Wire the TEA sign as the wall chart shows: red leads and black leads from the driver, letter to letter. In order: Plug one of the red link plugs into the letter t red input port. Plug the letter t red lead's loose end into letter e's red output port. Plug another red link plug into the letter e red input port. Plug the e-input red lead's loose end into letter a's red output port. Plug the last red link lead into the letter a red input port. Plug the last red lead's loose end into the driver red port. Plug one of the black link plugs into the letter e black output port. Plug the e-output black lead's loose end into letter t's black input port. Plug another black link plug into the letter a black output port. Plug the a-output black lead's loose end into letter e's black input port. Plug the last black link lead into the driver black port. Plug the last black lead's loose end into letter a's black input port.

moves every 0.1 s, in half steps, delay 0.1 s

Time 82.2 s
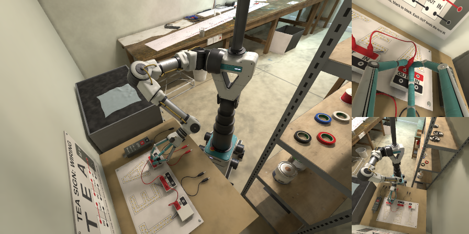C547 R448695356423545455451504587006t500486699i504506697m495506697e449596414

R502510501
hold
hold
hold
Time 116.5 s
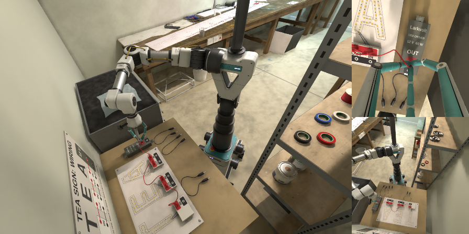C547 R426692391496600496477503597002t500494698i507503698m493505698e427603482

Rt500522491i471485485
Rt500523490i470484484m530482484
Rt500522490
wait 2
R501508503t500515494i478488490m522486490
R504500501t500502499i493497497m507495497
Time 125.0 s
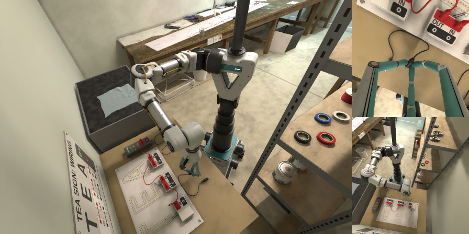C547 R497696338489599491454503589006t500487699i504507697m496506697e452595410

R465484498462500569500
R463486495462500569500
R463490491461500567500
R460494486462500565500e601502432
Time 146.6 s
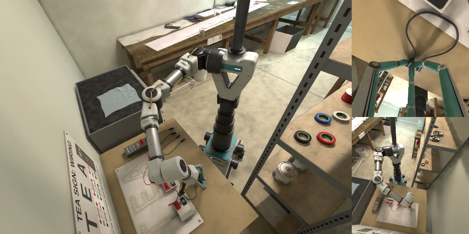C547 R510704331532593519449500586007t500487699i504507697m495507697e460623401

R488464515459502566500t500514495i490490495m509491495
R474466518459502566500t500516494i488489494m511490494
R463468521457502567500t500517494i488488494m512489494
R455472524459502568500t500516494
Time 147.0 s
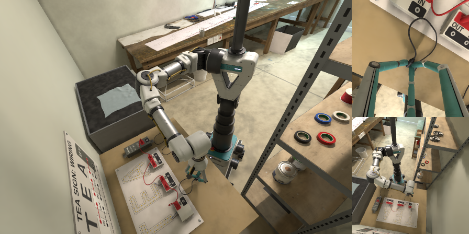C547 R504698332493600495450501587006t500488699i504507697m495507697e457602403

R453476524458502570500
R451478523458502570500
R451480519458502570500
R447484511459502566500
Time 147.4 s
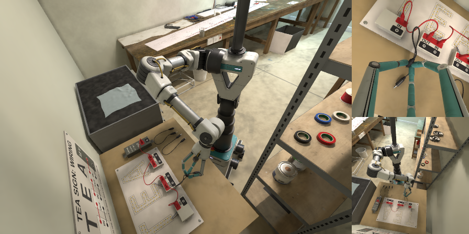C547 R493694335454584471450502587006t500488699i504507697m495506697e465586401

R443492499461502562500
R443500486465502556500
R446508479470502549500
R455512478476502538500e552542461
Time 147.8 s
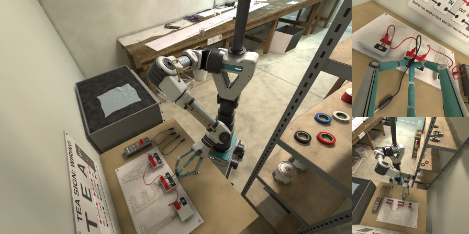C547 R481691333428554456450504586006t500488699i504507697m495506697e479584393

R466514482484502528500t500514495i490489494m510490495e540540470
R481512489490502517500t500512496i492490495m508492496e527530478
R491510495t500511497i494491497m506493497
hold
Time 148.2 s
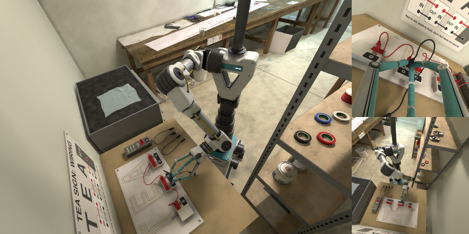C547 R475692330420538453450504587006t500488699i504507697m495507697e486591387

Ri493491496
hold
hold
hold
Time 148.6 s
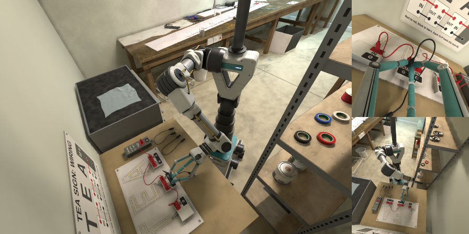C547 R474693330420537453450504587007t500487699i504507697m495506697e487592387

hold
R502498501503498497500
R502498501507498492500
R502498501512498485500e454492522
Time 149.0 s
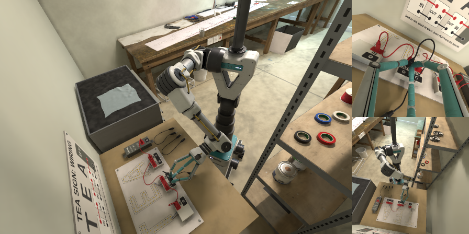C547 R474693330421538452450504586007t500487699i504507697m495506697e487591387

R500498500515500482500e437500528
R500500500515500482500
R500498500512498485500
R503504499508498490500
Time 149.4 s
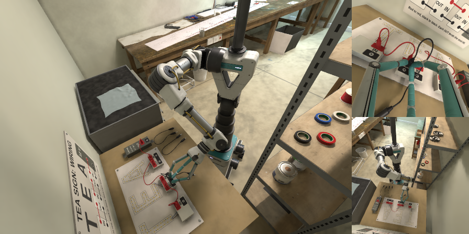C547 R474694330425550456450502587007t500487699i504507697m495506697e479590391

R504510499
R503514499
R502514501
R502510501
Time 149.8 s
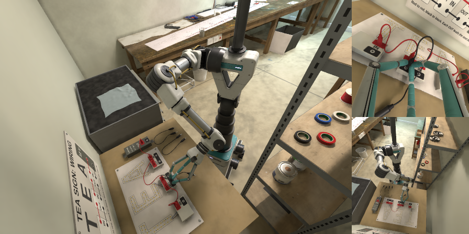C547 R474696330427553457450501586007t500487699i504507697m495507697e476590392

Rt500512496i492491496m507492497
Rt500514495i489490495m509491496
Rt500516494i487489493m511490494
Ri486489493m511489494
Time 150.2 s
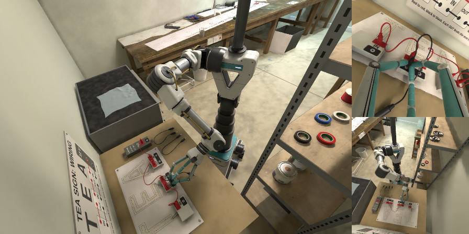C547 R474697330427553457450501586006t500488699i505507697m496507697e476591392

hold
hold
R501504503
R502506501
R502510501
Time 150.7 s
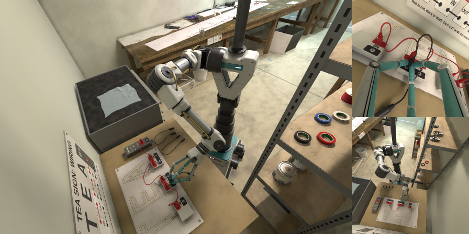C547 R474697330427553457450501586006t500488699i504507697m496507697e476591392

R502512501
R502512501
Ri485489492
R500510500
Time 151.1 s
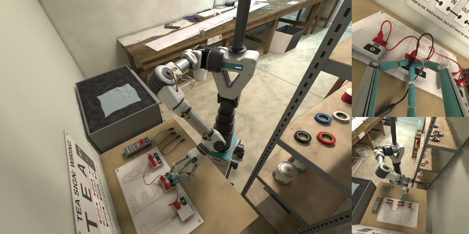C547 R475698330427553456450502586006t500488699i505507697m496507697e477593391

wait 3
R500504500t500507498i492494497m505494498
R500500500t500499500i499500500m500500501
R500494500i501500500m499501500
R498488499503500499500t500498500i501500500m499501500
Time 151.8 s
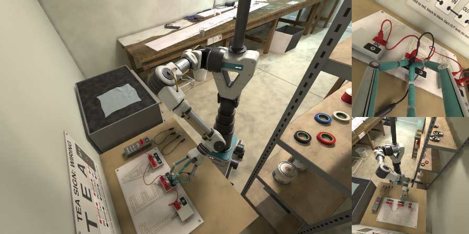C547 R475699330427553456449501586007t500488699i505508698m496507697e477593391

R498484499506500489500t500498500i502501500m499501499
R495480496515500476500t500498500i503501500m498502500
R491478495526500458500t500494500i509502501m493503501
R488474492533498444500i509501502m491502502
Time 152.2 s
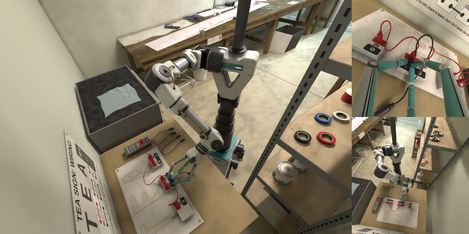C547 R474697330430559459450501586012t500485699i507509698m494508697e473590394

R487472489536498434500m492501502
R488470487538496431500t500500501i504500501m495500501
R486472485538496429500t500500501
R487474483538496429500m498500500
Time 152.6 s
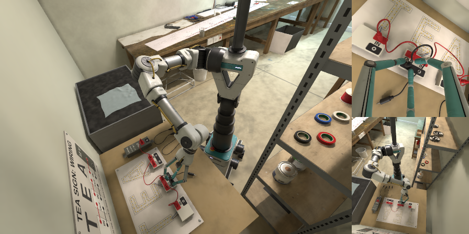C547 R473695329457586474450501586026t500479699i516510699m484510699e456588408

R488480485532496439500
R491486488524496451500t500503500i498498500m502499501
R498490495515498471500t500509500i493496500m507496501
Rt500507500i494497500m506497500
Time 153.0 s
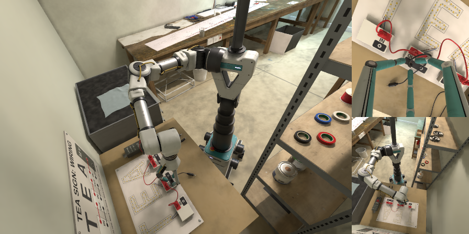C547 R473693328493599492449503586027t500480700i517510700m483510699e449597414

Rt500506498i493496498m507496497
Rt500502500i498499500m502498500
Rt500502500i499499500m501499500
Rt500507498i492496497m508495497
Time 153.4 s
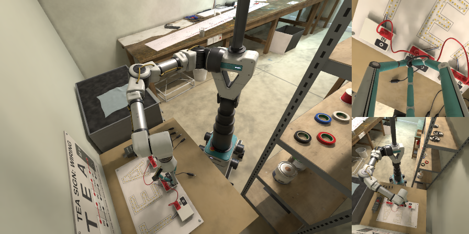C547 R473692328499600495449503586009t500489699i509505698m490506698e448599414

Rt500514495i483490493m517491493
Rt500515494i481489491m520489491
R502498501
hold
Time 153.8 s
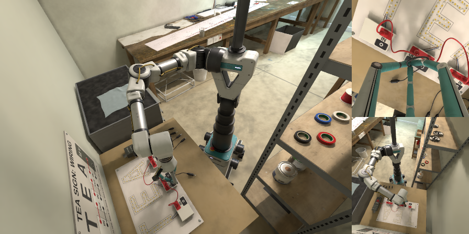C547 R473692328499600495449503586002t500494698i507503698m493504698e448599414

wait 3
R502500501
hold
hold
R501504503t500520491i473485486m527485486
R502508505t500525489i468482482m533481482
R502514505t500525488i467481481m534481481
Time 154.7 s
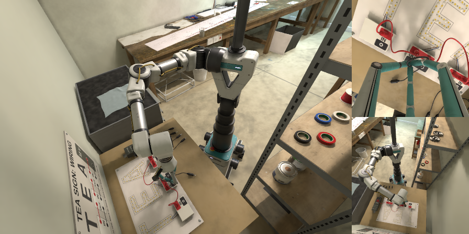C547 R473692328498600495449503586001t500494697i507503698m493504698e448599414

R503520503t500526488i465481480m535480480
R504528501
R502530501t500527487i463480478m537478478
R502528501t500528487i462479478
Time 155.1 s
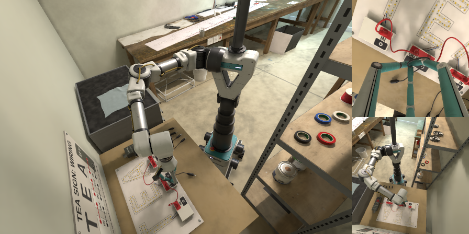C547 R474693328498600495449504586001t500495697i507503697m493504697e448600414

Rt500529486i461479477m538478477
Rt500530485i460478476m539477476
hold
Rm540477476
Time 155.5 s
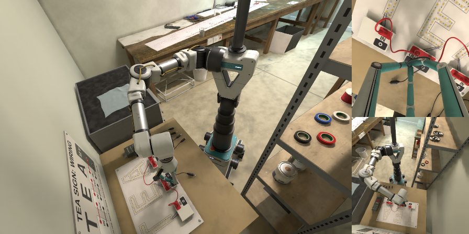C547 R474694328498600495449504586000t500495697i507503697m494504697e448600414

R501520503m539477477
R501512503t500521491i470484484m530482485
R501502503t500504498i490495496m510494496
R501498503t500488503i507505502m492504502
R502496501t500490503i506505502m493504502
R504492501t500485503i512509503m488508503
